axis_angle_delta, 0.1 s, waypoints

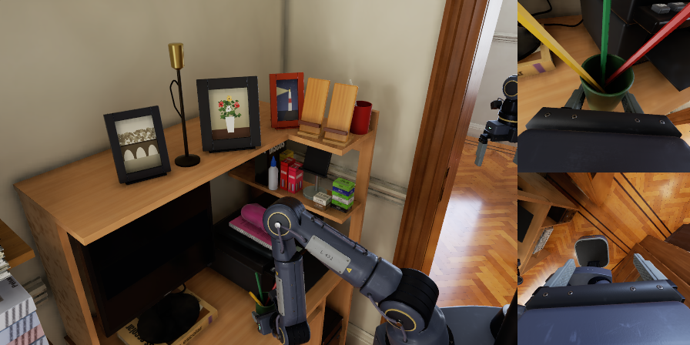R 420 -200 505, 0 0 -100, 0 -100 0, 110. L 319 506 54, 80 26 -53, 31 -95 0, 61. Camera -558 597 1034, 88 -7 -48, -9 -100 -1

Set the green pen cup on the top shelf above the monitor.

right position: 0.0 0.0 0.0; rotation: 0.71 -0.71 0.01 0.1
left position: 0.0 0.0 3.6; rotation: 0.13 -0.16 -0.98 1.2; gripper: 5.0
